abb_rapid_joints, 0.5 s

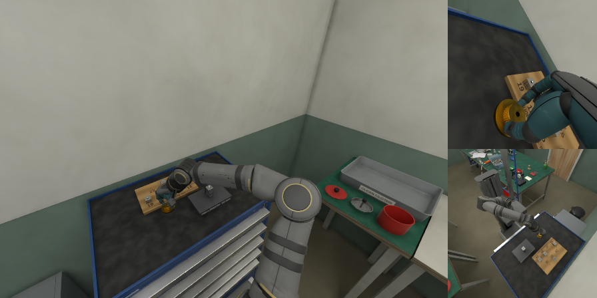R joints -104 -49 -87 111 -52 42 3, 501 20 79, 0 0 -100, 87 49 0, 14, tips 13 20 104, 13 57 105, 6 37 53. Torso joints 571. Base. Camera 13 106 605, 69 -49 -53, -58 -82 0
MoveAbsJ [-103.5,-48.8,-86.8,110.7,-51.6,42.2,2.8], vmax, fine, tool0;
g_MoveTo 14.3;
Set_thumb [12.7,20.1,104.1];
Set_index [13.2,56.9,104.7];
Set_middle [5.8,37.1,53.4];
Set_torso [571.1];
Set_base [0.0,0.0,0.0];

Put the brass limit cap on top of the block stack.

MoveAbsJ [-107.2,-70.5,-80.9,83.8,-41.2,78.3,-53.8], vmax, fine, tool0;
g_MoveTo 0.0;
Set_thumb [13.5,30.5,101.6];
Set_index [13.9,46.7,102.1];
Set_middle [5.7,37.1,53.8];
Set_base [0.0,-0.1,0.0];
